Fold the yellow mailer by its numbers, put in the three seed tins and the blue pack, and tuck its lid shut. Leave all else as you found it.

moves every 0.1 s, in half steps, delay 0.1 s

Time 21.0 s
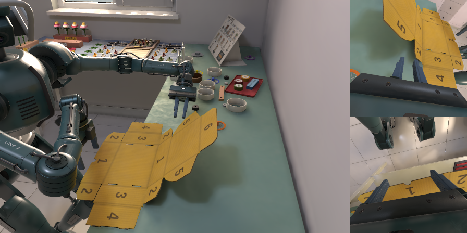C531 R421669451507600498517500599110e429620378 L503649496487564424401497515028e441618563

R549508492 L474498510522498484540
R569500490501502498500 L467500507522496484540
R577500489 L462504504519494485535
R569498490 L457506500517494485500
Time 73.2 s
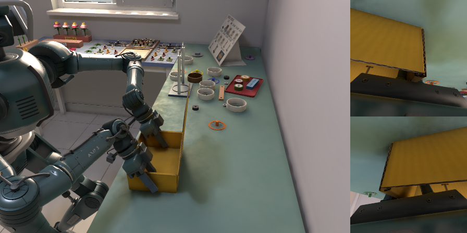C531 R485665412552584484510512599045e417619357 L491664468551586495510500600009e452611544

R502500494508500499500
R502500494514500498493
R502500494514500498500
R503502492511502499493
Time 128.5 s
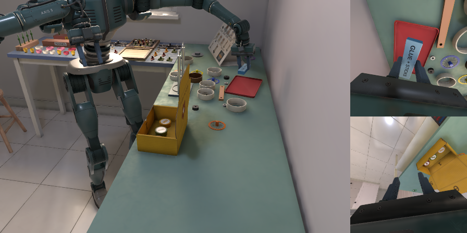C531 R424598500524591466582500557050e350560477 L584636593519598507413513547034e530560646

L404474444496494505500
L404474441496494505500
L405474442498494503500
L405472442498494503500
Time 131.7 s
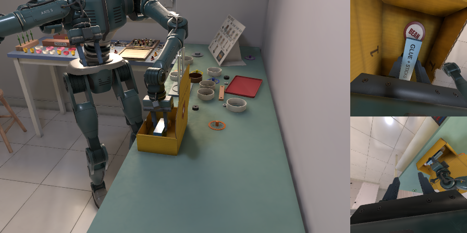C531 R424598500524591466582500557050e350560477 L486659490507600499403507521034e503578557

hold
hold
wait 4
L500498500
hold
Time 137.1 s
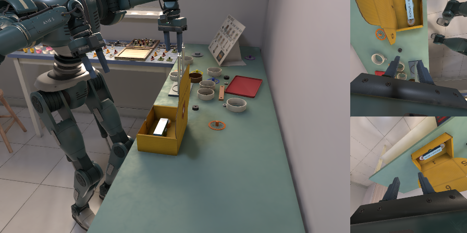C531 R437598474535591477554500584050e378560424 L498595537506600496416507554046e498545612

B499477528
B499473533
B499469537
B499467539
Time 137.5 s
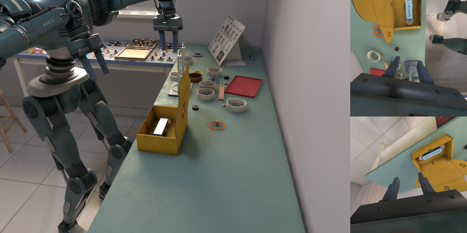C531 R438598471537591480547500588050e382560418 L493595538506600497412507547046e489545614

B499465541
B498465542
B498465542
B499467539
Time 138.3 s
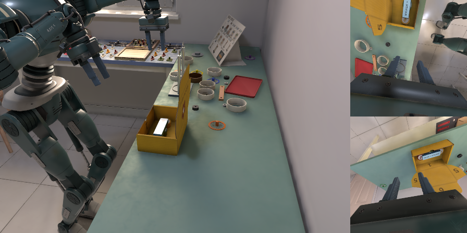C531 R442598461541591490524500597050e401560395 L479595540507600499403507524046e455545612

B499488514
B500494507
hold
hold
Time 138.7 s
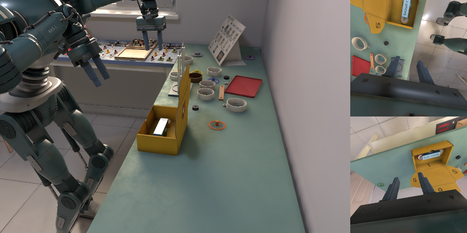C531 R442598460541591491522500598050e404560393 L478594540507600499403507521046e451545612

hold
hold
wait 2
R500502500 L500502500
R500508500e500508500 L500508500e500508500
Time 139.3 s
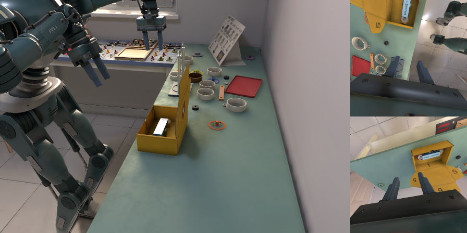C531 R442598460541591491522500598050e404560393 L478595540507600499403507522046e452545612

R500522500e500522500 L500522500e500522500
R500536500e500536500 L500536500e500536500
R500548500e500544500 L500548500e500544500
R500552500e498548499 L500552500e500548500
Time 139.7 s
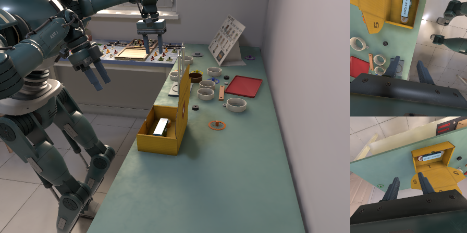C531 R442604460541591491522500598050e404567393 L478601540507600499403507522046e452552612

R500550500e500548500 L500548500e500548500
R500546500e500546500 L500546500e500546500
R500544500e500544500 L500544500e500544500
R500542500e500544500 L500544500e500542500
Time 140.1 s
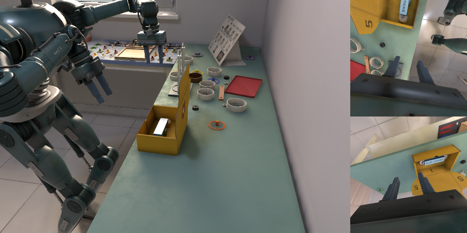C531 R442615460541591491522500598050e404577393 L478612540507600499403507522046e452563612

R500542500e500542500 L500542500e500542500
R500540500e500540500 L500540500e500542500
R500540500e500540500 L500538500e500540500
R500534500e500538500 L500534500e500538500
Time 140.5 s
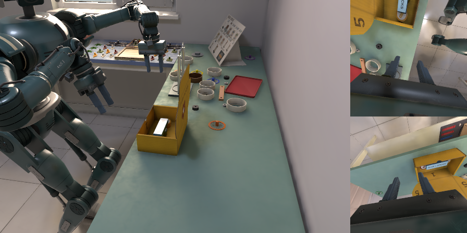C531 R442624460541591491522500598050e404587393 L478621540507600499403507522046e452572612

R500522500e502528501 L500522500e500528500
hold
Re500502500 Le500502500
hold
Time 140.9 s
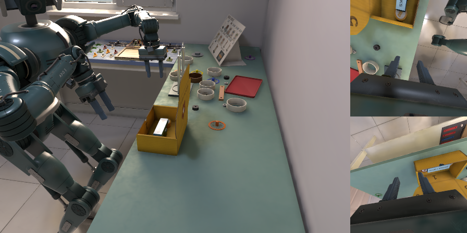C531 R442628460541591491522500598050e404590393 L478625540507600499403507522046e452575612

hold
R529500485499470502493 L537500481494500505497
R558500467498440506500 L574498463486500512496
R570500458498432506493 L590492465486498512500
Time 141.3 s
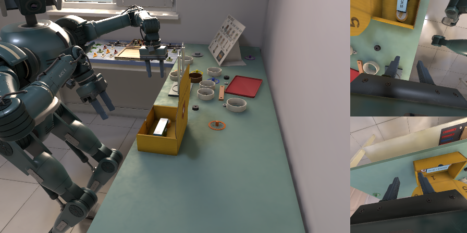C531 R445628459541591494513500599047e401590392 L481625539506600497403506521043e453576610

R570498461496430505492 L593486478488498509497
R571496464496428505500 L593478491491500505500
R572494462496428505500 L594472496492500504497
R575490459498428503500 L594470499495500504500
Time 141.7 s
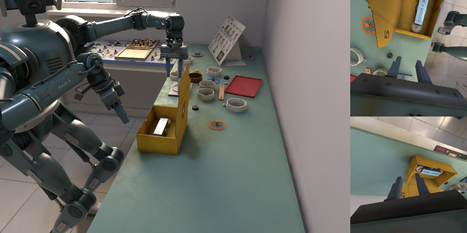C531 R462628449533593516455501589035e394592388 L503621534497599487402500521036e459577596

R579486460498430503500 L587472501495500504497
R583480458496432505500 L554482501
R584472456496432505500
R579470460496440502500
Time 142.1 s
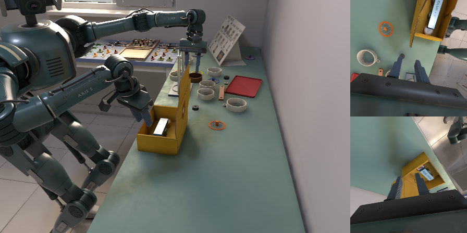C531 R478625441520594528420499560035e402592392 L518616534494598484402497521033e462576586

R570476465497448500500 L502500501
R562480469496454502500
R537486481497472500500 L500500500500500500503
R513494493
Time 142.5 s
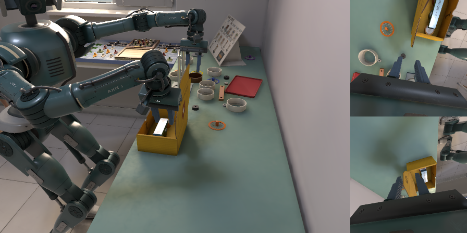C531 R493620433506594533403498523035e419587406 L518616534494599484402498521033e462576586

L498500499500500500497
hold
hold
L500500500
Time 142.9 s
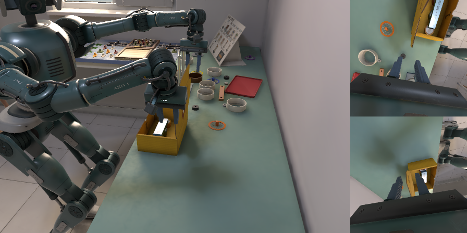C531 R495619432505594533402498519035e421586408 L518616534494599484402498521033e462576586

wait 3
L500500500500500500503
hold
hold
L500500500500500500497
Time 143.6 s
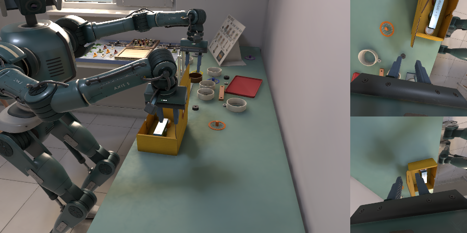C531 R495619432505594533402498519035e420586408 L518616534494599484402498521036e462576586

R503508512 L499508489
R509524535 L492524464
R514538554 L486536446
R516542558e517512518 L485540441
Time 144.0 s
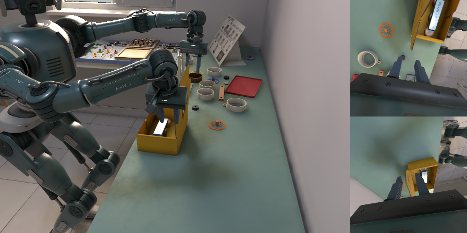C531 R496623437505594533402498519035e422588410 L517620529494599484402498521033e463578583

R513532548500502500493 L491532453498498499493
R507514523 L495516476
R501504506500500500493 L498504496500500500493
hold
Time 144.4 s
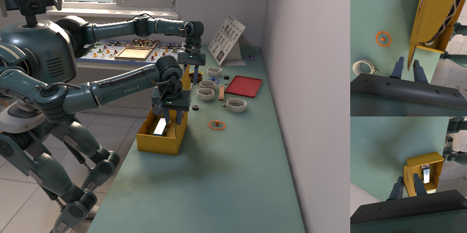C531 R499628445505595532402498520023e424589412 L515625521495598483402498520022e464580580

R501500498500500500493 L500500500500500500493
hold
R500500500500500500494 L500498500500500500496
hold
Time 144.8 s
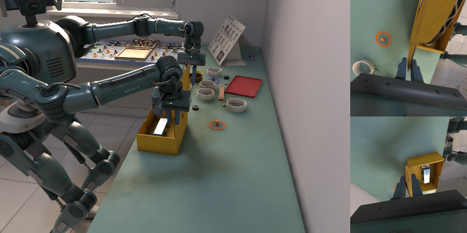C531 R499628445505595532402498520015e424589412 L515625521495598483402498520012e464580580

R500500500500500500497 L500500500500500500497
hold
R500500500500500500497
hold
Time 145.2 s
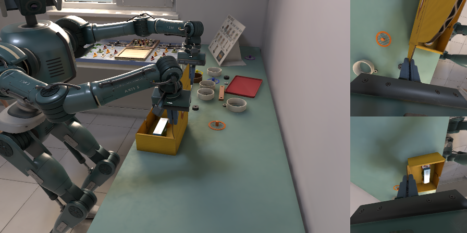C531 R499628445505595532402498520002e424589412 L515625521495598483402498520002e464580580

L500500500500500500497
R500500500500500500504
R493500502500514500500 L494500501500486500500e497492510
R481500505500544497500 L482500501500458497504
R470500512498568496500 L470502500500432497500
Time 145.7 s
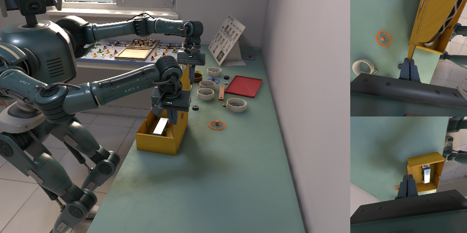C531 R498628445506595532403498524002e423590411 L515625521496599483401498516002e463579581

R467502520499582494500e454502452 L465502496500416497500
R468502526501590496500 L465502490498410496500
R471502531501592496500 L465502486497408498500
R477504533502592497500 L469502481497406498500
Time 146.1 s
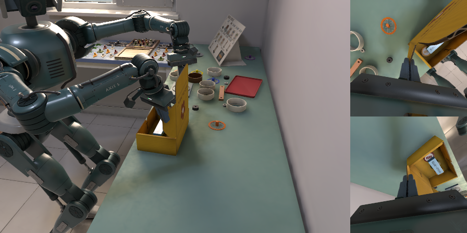C531 R490628450528594519440502580002e413591400 L506625520511598484413502451002e461576591

R484504538504594495500 L473502476497406498500
R490504540504596495500 L476502472494404498500e504476468
R498504539505598494500 L483504469494402498500
R500506533506586489500 L486504472492414494500
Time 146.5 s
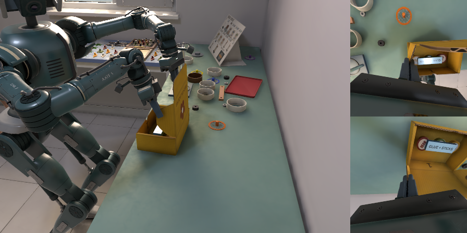C531 R487629458537593497507501600002e419589406 L501626514522597493467501406002e461571585

R493514520502548481500 L484512488492452484500
R480524507496516469500 L476522505493484470500
R468536503491502453500 L467532513493498454500
R463544499488498443500e466534466 L463542515491504445500
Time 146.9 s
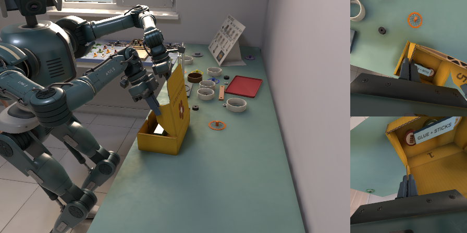C531 R484632463553583483536497593002e419593406 L496629511542591494496495400002e461571588

R463552499487496442500 L465550516492506441500
R470546500489496449500 L472544514493504450522
R483528499495498471500 L485526509496500472500
L496510505
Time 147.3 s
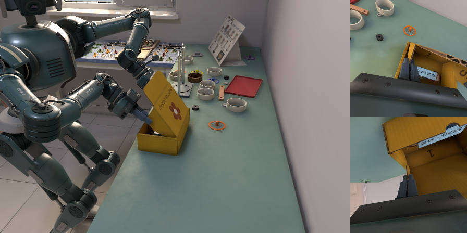C531 R478640464580556479530494595002e415601403 L490637513572568486489492401003e461575590

hold
hold
hold
L488500503502504507500
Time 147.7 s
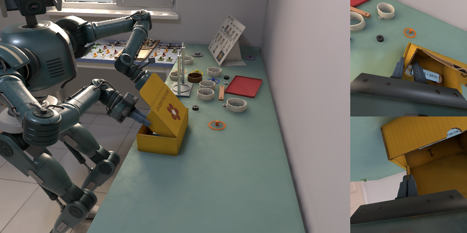C531 R477641463582553478530493595002e415602403 L489638514574566487489492401024e461576590

L447498513510510526500e491474515
L421482520518514542500
L435444518519510547500
L457412510513506548540
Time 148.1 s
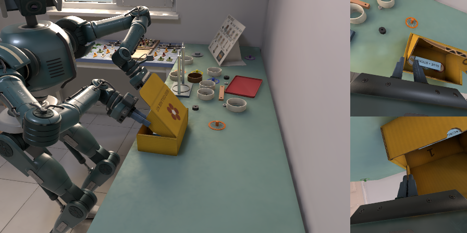C531 R477641463582553478530493595002e415602403 L478635517558581489483498401024e458569594

L466396504511504549540
L474396495512502550540
L490404470512502550540
L504422445510500546540
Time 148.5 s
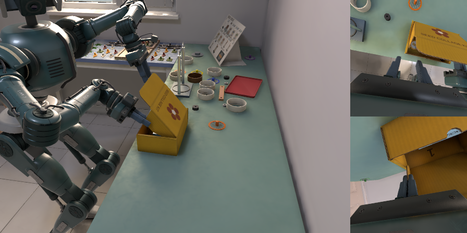C531 R477641463582553478530493595002e415602403 L472615517529596494481500402046e456561594

L511458430508500539539e515488405
L513490427506500532500e515502405
L514508440505500524500
L510512457503500515500
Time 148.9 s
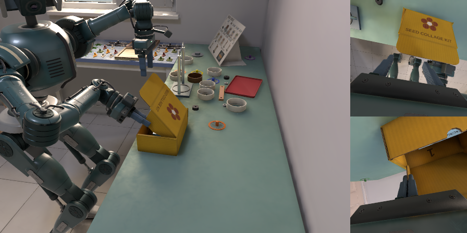C531 R477641463582553478530493595002e415602403 L474605502496600501479500402086e459559571

L503508480
hold
L502500501
hold
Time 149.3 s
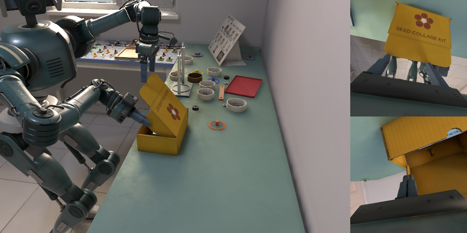C531 R477641463582553478530493595002e415602403 L474606498491600502479500402094e459560568

hold
hold
L502510497
L505520496
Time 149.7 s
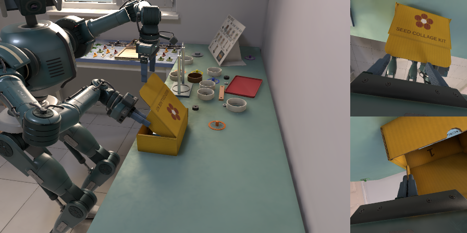C531 R477641463582553478530493595002e415602403 L475606498491600502479500402094e459560568

L498522499500502497500
L492518501499500494500
L492518501499500494500
R499502502 L493518502499500492500
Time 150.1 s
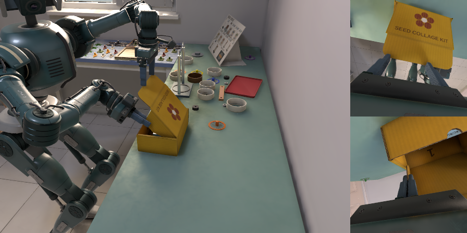C531 R477641463582552478530493595002e415602403 L473610498494600501479500402094e460562569

hold
R498502503503498502522 L500508500
hold
R500498500
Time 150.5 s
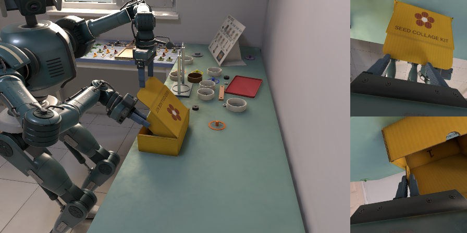C531 R477642463582553479530492595016e414602403 L473612498497600500478500402094e460562570

hold
R496500499500498503500
R462512494505486514500
R433522486512472524500
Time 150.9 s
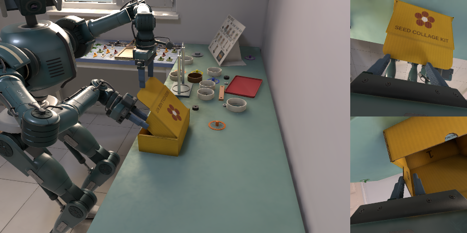C531 R473642463580557483526492596024e411602400 L473612498497600500478500402094e460562570

R445514473527464518500
R476498462541460506540e340488420
R493490460544460499540e340498442
R496488462541464496540e370490466
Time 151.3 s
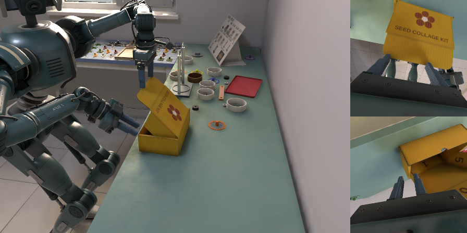C531 R466643456575562522499468595035e380599384 L473612498497600500479500402094e460562570

R496488466535468497540e408482482
R500490477526476495538
R504492485518484496500
R502496491513486500500
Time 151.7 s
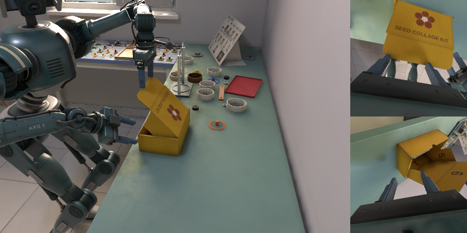C531 R465641450571553547482449584071e367596381 L473612498497600500479500402094e460562570

R502498491513488500500
R502498491513488500500
R503498490513488500500
R505496491514488498500
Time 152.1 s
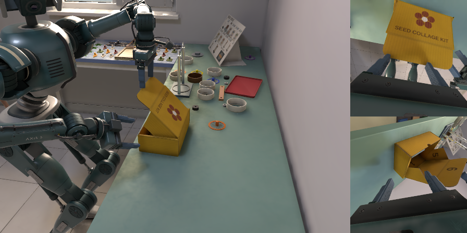C531 R466640447567547557475442577082e366595381 L473612498497600500479500402094e460562570

R512498494517484498500
R534500498523476500500
R554500501530470500500e558566517
R563500503531468499500e578580530
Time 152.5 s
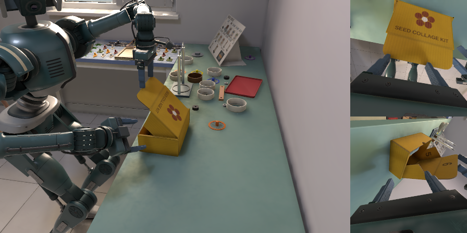C531 R473641446556536574464430561082e373604383 L473612498497600500479500402094e460562570

R569502502530468500500e590584544
R572504502529468502500e605580560
R562508502526472502500e600562567
R549506505519478502500e582538563
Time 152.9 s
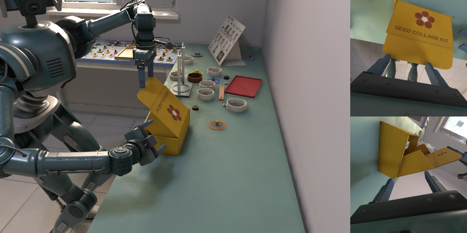C531 R488642447536517592453418534082e394621395 L473612498497600500479500402094e460562570

R542504505514482501500e576522561
R540506503514484501500e580510567
R541506509514484501500e587498577
R540504540512486501500e581498585
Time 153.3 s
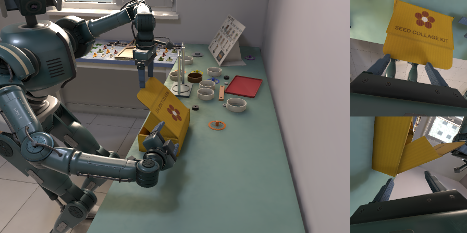C531 R495643448525507597450416519082e407624406 L473612498497600500479500402094e460562570

R540504576509490502500e565500583
R533502588506494502500
R521502581
R504508561493492502500
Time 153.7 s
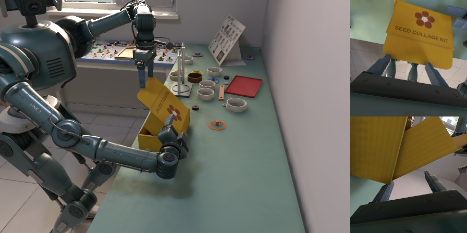C531 R503643464518501598450414510082e422623423 L473612498497600500479500402094e460562570

R490514540486482502500
R490510520489486501500
R492508507496494502500
hold
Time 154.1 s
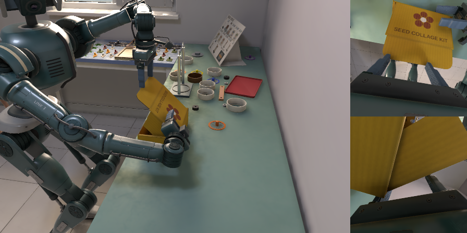C531 R502644472509508599449415511082e425622428 L472612498497600500478499402094e460562570

hold
hold
R498508503501498506500 L481542505497496478500
R496512505503496510500 L458578508493494457500
R492514507499494504500 L467588510493496454500
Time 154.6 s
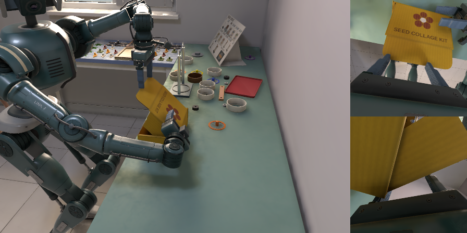C531 R502644472509507599450414510082e427621430 L468617498507600498479500402094e460561574

R490516507494492495500 L491580505492496461500
R489516504491490488500 L506566502495496476500
R493506500491490485500 L506550499
R493502500491492488500 L515536497502500501500
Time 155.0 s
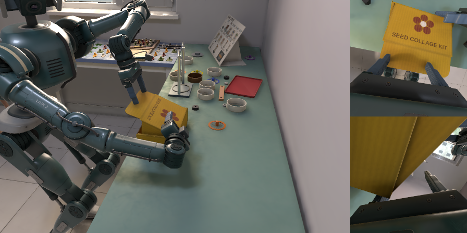C531 R501647473505510599446417511082e427621431 L466631499529595494481500402094e460563574

R494504501493494492500 L522530494501500506500
R496504499493494492500 L525524494501500508500
R497504500493494492500 L526520495503500512500
R497504500495496494500 L526514495501500511500
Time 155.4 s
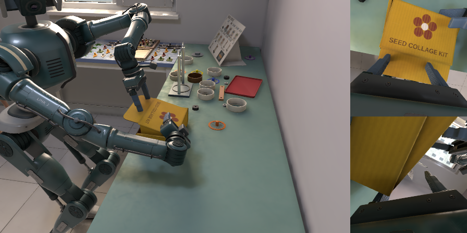C531 R499647473500516599438423513082e429618432 L471638498525597496481500402094e462568572

R499504502496496495500 L524508495500500510500
R499502502 L515504497
hold
hold
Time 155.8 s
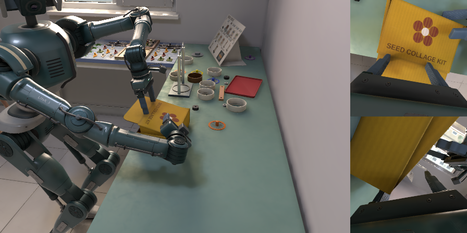C531 R499648473498518598435425513082e429617432 L475640497519598496481500402094e463570572

hold
hold
R497502500490502490500
R493506502481502478500
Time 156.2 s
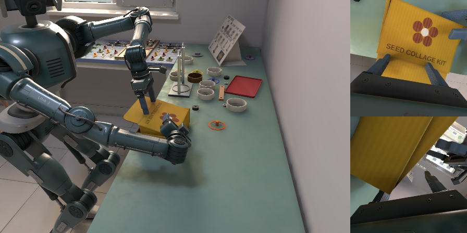C531 R499648473499519598435426514082e429617432 L475640497519598496481500402094e463570572

R490510500480498477500
R494510501483494482500 L498500499
R496510502487494487500 L477486497501502506500
R496510502489494489500 L449468494503504512500e495478491
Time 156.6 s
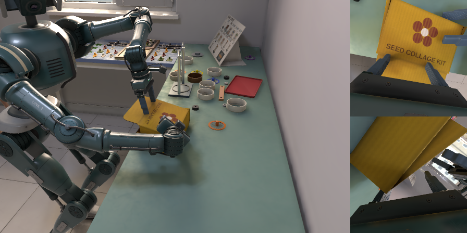C531 R498650474500534594423440522082e424621424 L473638497518598496480500402094e462570572

R497508500493496492500 L426468491505506519500
L416484491506508528500
L426512491508508532500
L444536495508506529500
